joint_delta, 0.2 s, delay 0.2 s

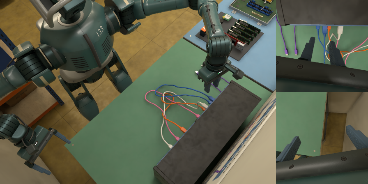R joints 142 99 -123 134 -89 77 -167, 372 -329 1031, 47 22 -85, 44 -90 0, 110. L joints 108 51 -97 89 97 -91 34, 524 285 1047, 13 -1 -99, -7 -100 0, 34. Torso joints 369. Base. Camera 737 -155 1807, -43 23 -87, 60 79 -9

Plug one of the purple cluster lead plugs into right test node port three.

R499501499501499499500500 L501544511524513516304500 B500500500
